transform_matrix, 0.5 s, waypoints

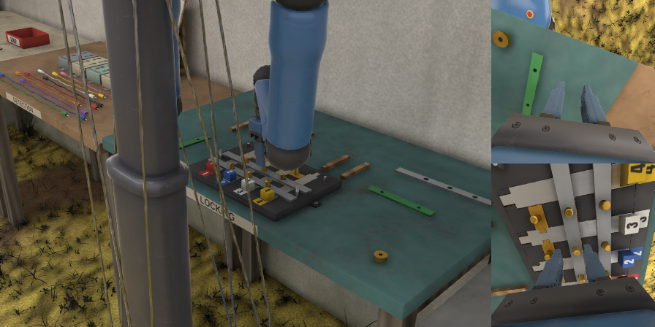R 321 97 64, 0 0 -100, -100 -1 0, 38. L 221 521 89, -1 0 -100, -14 99 0, 31. Base. Camera -710 -920 769, 61 65 -44, 73 -68 0
right matrix: 0.010 -1.000 0.001 0.321 -1.000 -0.010 -0.001 0.097 0.001 -0.001 -1.000 0.064; gripper: 0.038
left matrix: -0.990 -0.141 -0.006 0.221 -0.141 0.990 -0.004 0.521 0.006 -0.003 -1.000 0.089; gripper: 0.031
base: 0.000 0.000 0.000

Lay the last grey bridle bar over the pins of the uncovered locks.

right matrix: 0.013 -1.000 0.002 0.443 -1.000 -0.013 0.000 -0.046 0.000 -0.002 -1.000 0.077
left matrix: -0.990 -0.141 -0.006 0.221 -0.141 0.990 -0.003 0.521 0.006 -0.002 -1.000 0.090
